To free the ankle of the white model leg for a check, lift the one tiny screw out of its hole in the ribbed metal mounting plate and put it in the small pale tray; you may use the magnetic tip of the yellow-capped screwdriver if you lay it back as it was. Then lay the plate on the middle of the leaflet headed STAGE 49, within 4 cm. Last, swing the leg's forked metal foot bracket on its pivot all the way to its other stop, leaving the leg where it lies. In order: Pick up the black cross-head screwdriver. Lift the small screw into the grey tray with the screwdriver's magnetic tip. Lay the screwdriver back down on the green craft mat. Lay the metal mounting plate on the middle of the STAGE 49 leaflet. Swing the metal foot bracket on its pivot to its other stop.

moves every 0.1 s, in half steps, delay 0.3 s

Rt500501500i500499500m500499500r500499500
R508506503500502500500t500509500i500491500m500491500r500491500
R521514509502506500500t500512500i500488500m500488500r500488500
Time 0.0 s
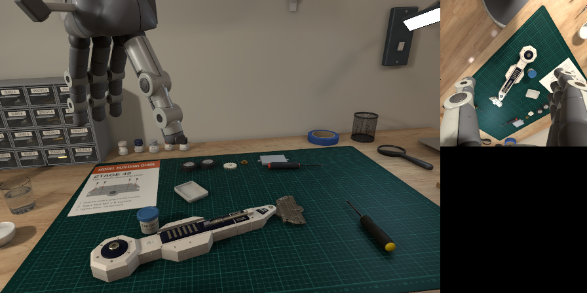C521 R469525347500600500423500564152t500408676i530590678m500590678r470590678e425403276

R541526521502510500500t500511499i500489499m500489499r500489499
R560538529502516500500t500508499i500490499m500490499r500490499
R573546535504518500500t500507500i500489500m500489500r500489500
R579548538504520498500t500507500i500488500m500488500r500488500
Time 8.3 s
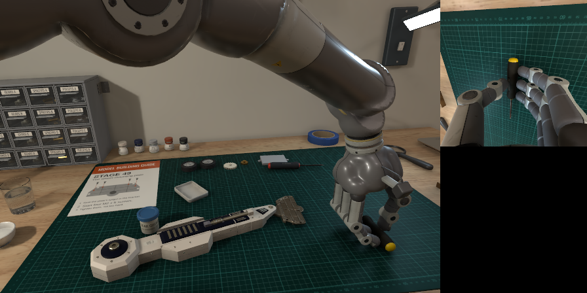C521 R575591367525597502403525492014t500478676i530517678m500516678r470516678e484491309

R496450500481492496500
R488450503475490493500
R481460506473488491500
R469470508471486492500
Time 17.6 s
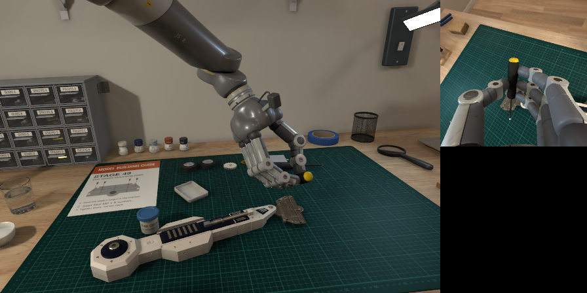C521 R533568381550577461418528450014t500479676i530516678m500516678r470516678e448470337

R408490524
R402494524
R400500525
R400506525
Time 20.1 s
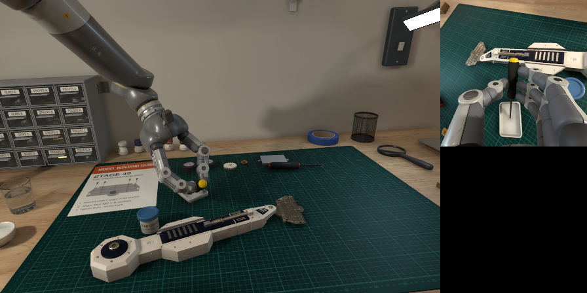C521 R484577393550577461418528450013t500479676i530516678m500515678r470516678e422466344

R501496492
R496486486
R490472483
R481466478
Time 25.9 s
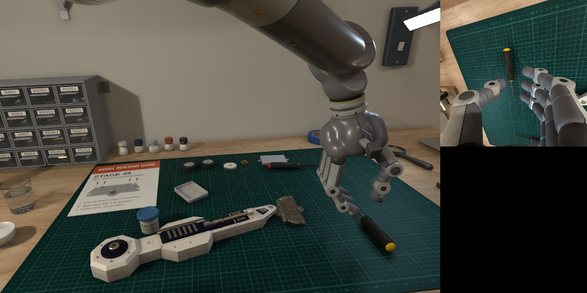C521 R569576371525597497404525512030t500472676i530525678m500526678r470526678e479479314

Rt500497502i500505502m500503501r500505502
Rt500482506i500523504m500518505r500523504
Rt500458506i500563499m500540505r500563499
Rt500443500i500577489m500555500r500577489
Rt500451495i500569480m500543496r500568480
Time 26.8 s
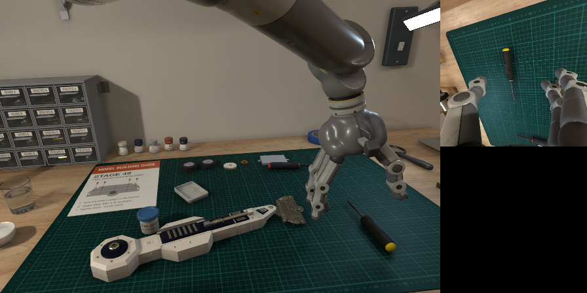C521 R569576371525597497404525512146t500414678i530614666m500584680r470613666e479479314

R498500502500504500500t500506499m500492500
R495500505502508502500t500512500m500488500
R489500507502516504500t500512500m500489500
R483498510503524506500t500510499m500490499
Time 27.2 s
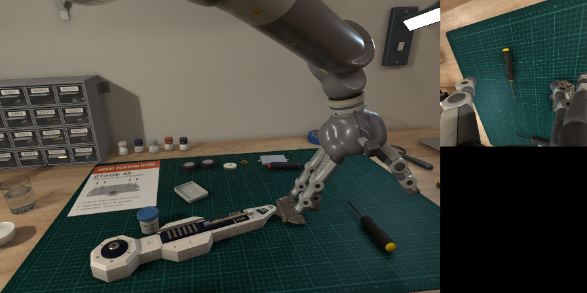C521 R569576371525597496404525512152t500409676i530625657m500590678r470625657e479480314

R479498511501530506500t500508500m500489500
R475500509503532506500t500506500m500489500
R473500509503532506500t500506500m500489500
R471498510503534508500t500507500m500489500
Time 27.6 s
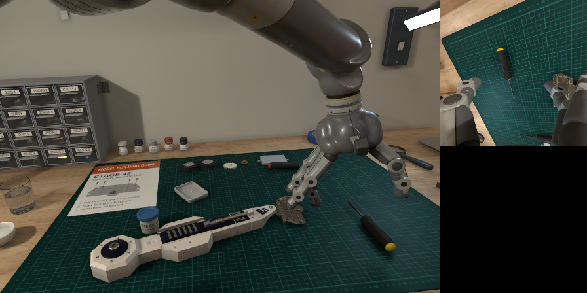C521 R565576373520598494407521530126t500423676i530625657m500573678r470625657e478484316

R471500510505534507500t500507500m500489500
R473502509505534505500t500508500m500489500
R475498509505534505500t500508500m500488500
R475502511507534505500t500509500m500488497
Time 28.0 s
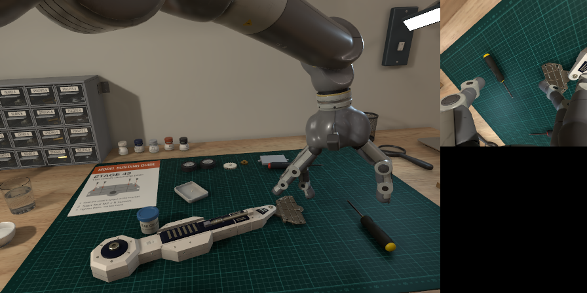C521 R560576375514599493415516551108t500430676i530625657m500561678r470625657e477485318

R477500513507532505500t500509500m500488492
R480498515507532505500t500509500m500488486
R482500518507534505500t500509500m500488485
R482504518507534505500t500509499m500490489
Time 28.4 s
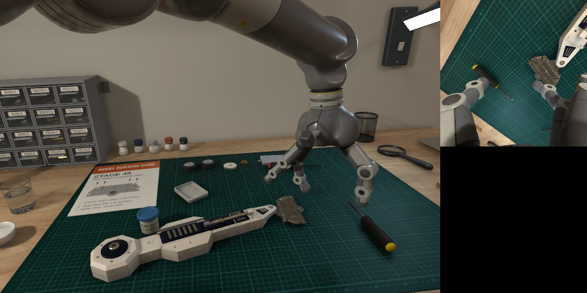C521 R554576378509599494431510572085t500438676i530625657m500547677r470625657e476484318

R482506518506534503500t500510496m500490495
R484506518508532501500t500511490m500491499
R484510518508532501500t500512486m500490500
R482516518508534503500t500512485m500495500
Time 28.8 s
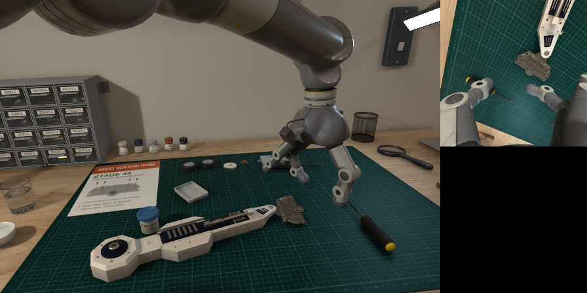C521 R550576382504600497452504588061t500448676i530625657m500532661r470625657e475485319

R482522518508534503500t500511490m500495500
R484526520508532501500t500508495
R488526518506526499500t500506499
R492522513504520500500t500505500
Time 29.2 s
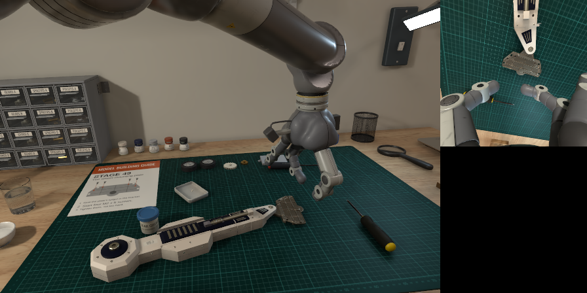C521 R546580386502600502477498597035t500464661i530625657m500522660r470625657e474483320

R495514507504512500500t500507501
R498506502t500506500
R500500502502502500500t500505500
R500500500t500500499m500498499
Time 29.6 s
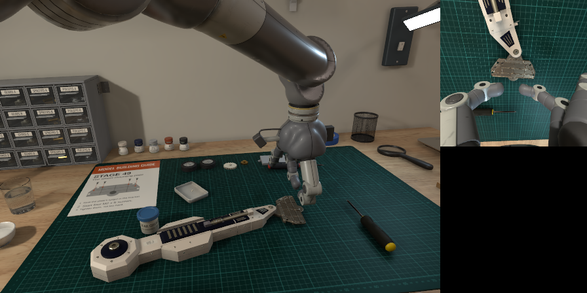C521 R543585389503600505496495600026t500471658i530625657m500520660r470625657e473484321

Rt500501499i500498502m500495498r500498502
Ri500499500m500499499r500499500
Rt500502500m500502500
Ri500501499m500503501r500501499
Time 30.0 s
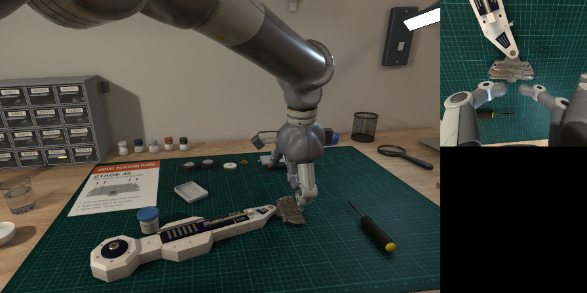C521 R543585390503600507497494600020t500475658i530625657m500519660r470625657e473483321

Ri500505496r500505496
R500506500i500505496r500505496
R500520500t500501500
R500532500
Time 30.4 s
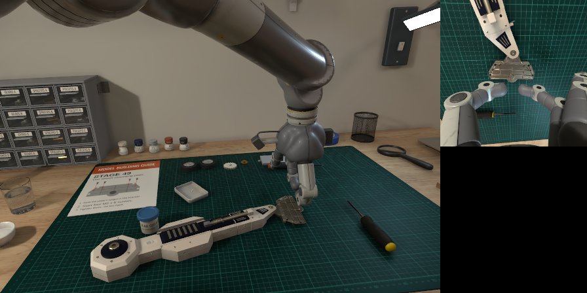C521 R543585390503600507497493600020t500477658i530622660m500520660r470622660e473483321

R500540500
R500536500
R500526500
R502512500
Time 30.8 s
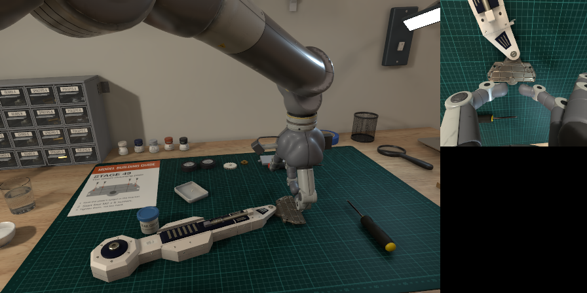C521 R543590390503600506497494600019t500477658i530624658m500520660r470624658e474488321

hold
R500504500
R500504500
Rt500499501
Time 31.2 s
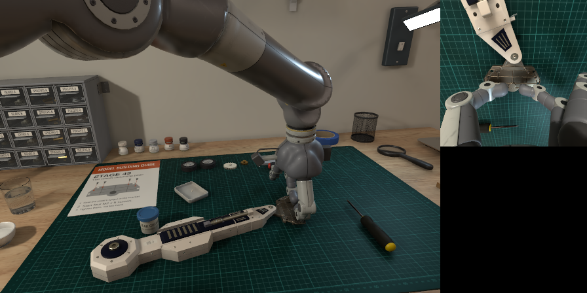C521 R543595389503600507497494600018t500478657i530623658m500520660r470623658e474491321

Rt500504501m500495500
hold
Rm500495500
Rt500503501m500495500
Rt500503501m500495500
Rt500503501m500495500
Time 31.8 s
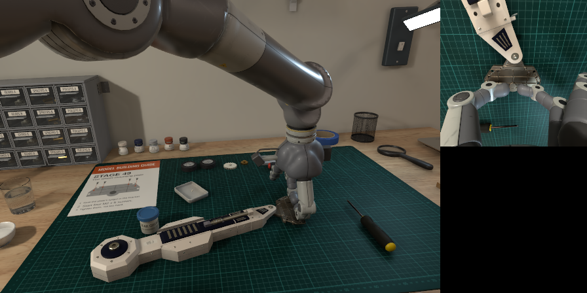C521 R543595389503600506497494600010t500482657i530623658m500515660r470623658e474491321

Rt500499500m500499499
Rt500501499i500499500m500496497r500499500
Rt500502498i500496504m500493496r500496504
Rt500503498i500492506m500492496r500492506
R498500500t500504498i500492506r500492506
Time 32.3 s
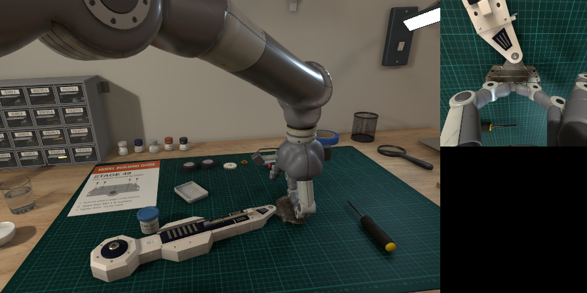C521 R543595389503600507497494600007t500483657i530623659m500513660r470623659e474491321

R498492500i500492506r500492506
R498482500i500492505r500492505
R500470500i500492505r500492505
R500466500t500505498i500493504m500491495r500493504
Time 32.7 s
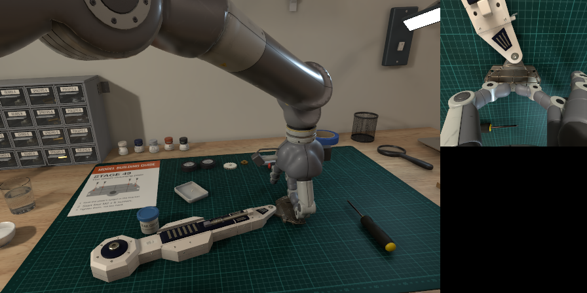C521 R543594389503600506497494600007t500482657i530613666m500513660r470613666e474490321

R500468500i500492504r500492504
R500478500
R500488500i500493503r500493503
Ri500493503m500492496r500493503
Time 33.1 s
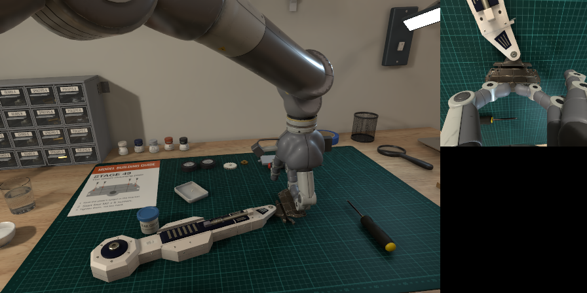C521 R543588390503600507497493600007t500482658i530604672m500512660r470604672e473485321

hold
hold
R488486503
R473472509
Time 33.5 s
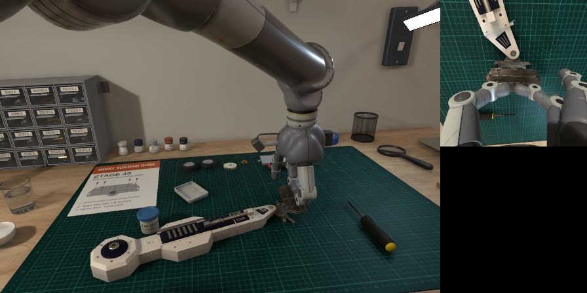C521 R543586390503600507497493600007t500482658i530596675m500512660r470596675e473484321

R448462521
R425462530
R410474535
R402488536
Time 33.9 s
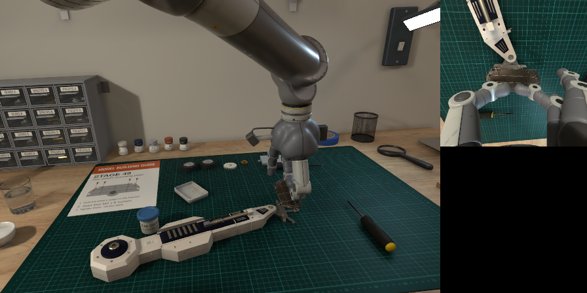C521 R537581392503600507497493600007t500482658i530595676m500512660r470595676e470475322

R400498539500500500500
R400498539e444462523
R400500539e444470523
R400500539502498502500e446474523
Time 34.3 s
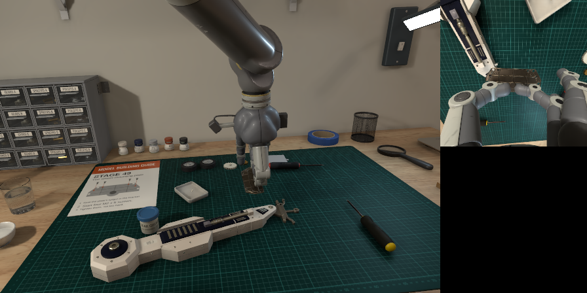C521 R513578401504600507497493600007t500482658i530595676m500512660r470595676e459462327

R398500539e448478521
R400498537
R400498539
R400500539
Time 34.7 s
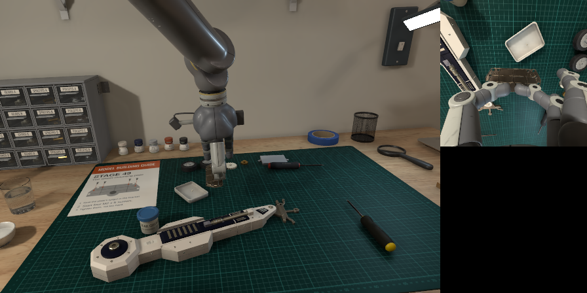C521 R493578408503600508497492600007t500482658i530595676m500512660r470595676e447456332

R400500539502500500500
R400498539
R400498539
R400500539502500502500
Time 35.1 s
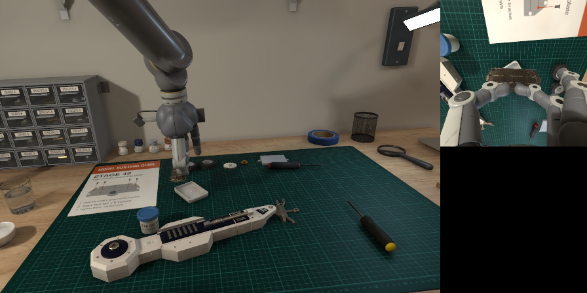C521 R468578418504600509497491600007t500482658i530595676m500512660r470595676e435453336

R400504539
R402510536
R410530535
R423552530502500500500
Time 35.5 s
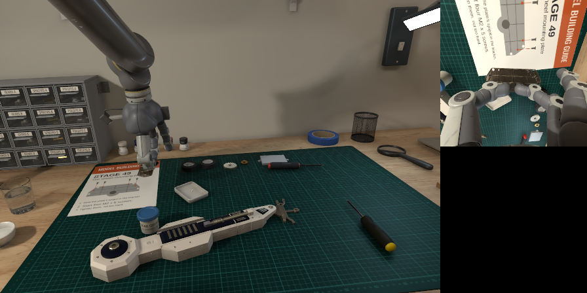C521 R446578426503599510497490599007t500482658i530595676m500512660r470595676e423454340

R446564521
R467560512
R485544506
R496526500
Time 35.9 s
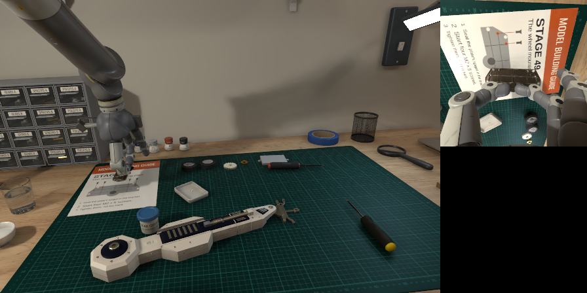C521 R431588431503599510497490599007t500482658i530595676m500512660r470595676e414463345

R500510500
hold
hold
Rt500503499m500496498
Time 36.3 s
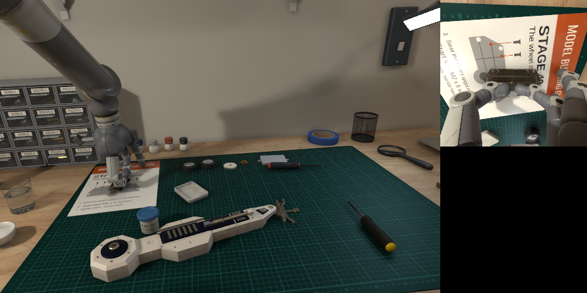C521 R429595432503599511497489599007t500482658i530595676m500512661r470595676e413468346

Rt500500501m500499500
Rt500498500m500502500
Rt500497500m500503500
R500498500t500495500m500505500
R500492500t500491500i500506497m500510500r500509496
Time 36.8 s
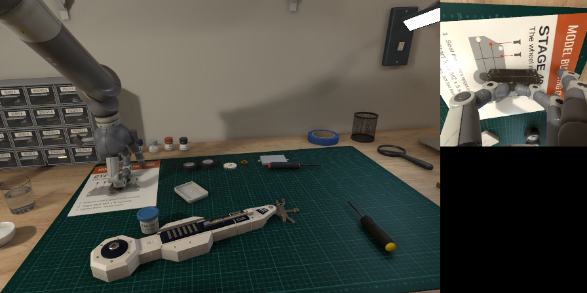C521 R429595432503599511497489599007t500482658i530595676m500512661r470595676e413468346

R502476500t500483501i500519489m500516499r500519490
R506460497t500482505i500520489m500522506r500520489
R519438492500502500500t500481514i500517490m500520513r500517488
R536424485498506500500t500485514i500512492r500512490
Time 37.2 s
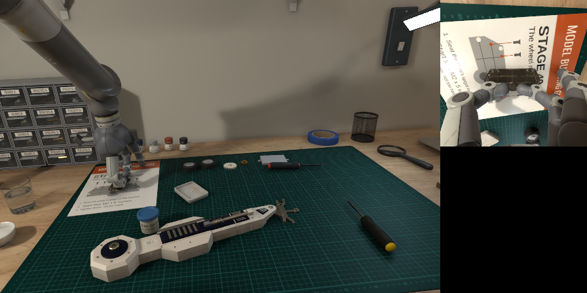C521 R429594432503599511497489599020t500477658i530597675m500519661r470599674e413466346

R562432476498510500500i500510492m500509509r500509492
R582454466498512500500m500504504
R596478460496514502500t500496503r500504497
R600492459496514502500t500500501i500503497
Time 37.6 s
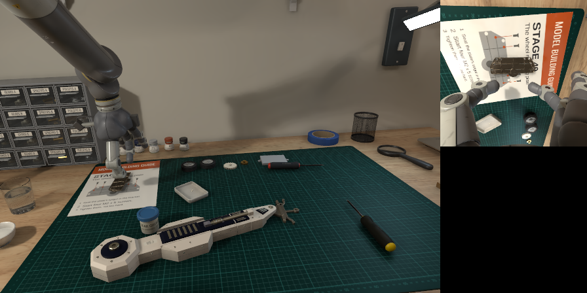C521 R435580430504599511500489599063t500456671i530619662m500542673r470619661e417455341

R600502459496514500500
R600500459498516500500
R600500459498516500500t500501499i500504496
R600500459498514500500e545508488
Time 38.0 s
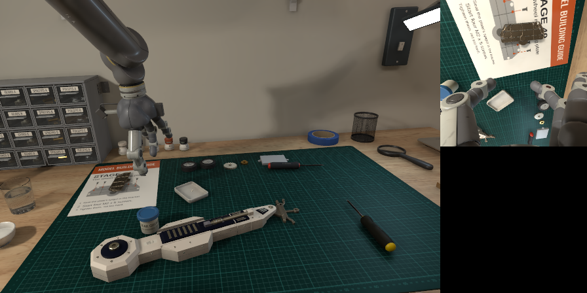C521 R456575421504600508511491599071t500451675i530622660m500545676r470625657e427452338

R598500460498514502500e543512491
R600500459498514502500e545516490
R602500459498514500500e549518488
R600500459498516500500e549522488
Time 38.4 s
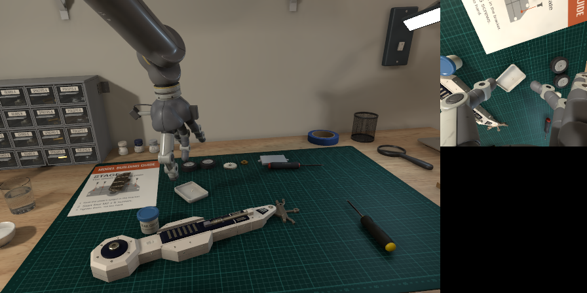C521 R481576411503600506524493597069t500453674i530622659m500545676r470625657e437453335

R600500459498516500500e553526485
R600500459498514500500
R600500459498514502500
R598502460498514502500
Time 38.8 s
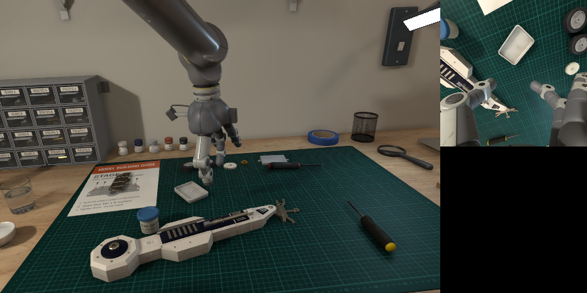C521 R501576404503600504533495594069t500453674i530622659m500545676r470625657e449458332

R594516462498514500500
R584532465498512500500
R563538474500510500500
R542534483500506500500
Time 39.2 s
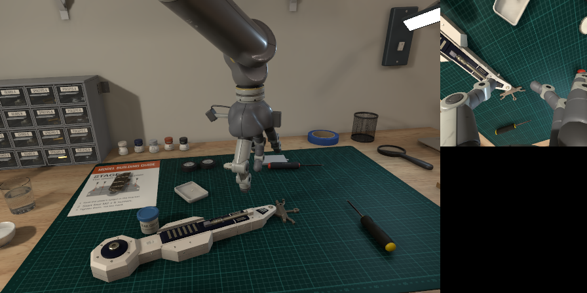C521 R523576395502600502543497590069t500453674i530622659m500545676r470625657e461468328

R521520493
R508508497
hold
hold
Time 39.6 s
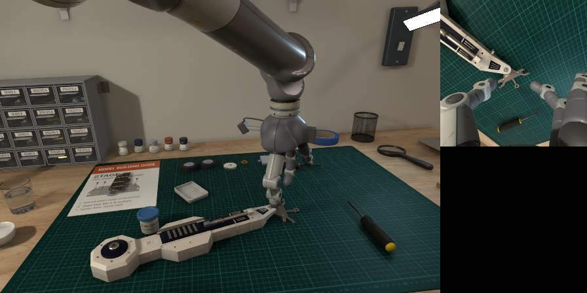C521 R536584390501600501549498587069t500453674i530622659m500545676r470625657e468480326

R498500502500502500500
hold
R500500500
hold
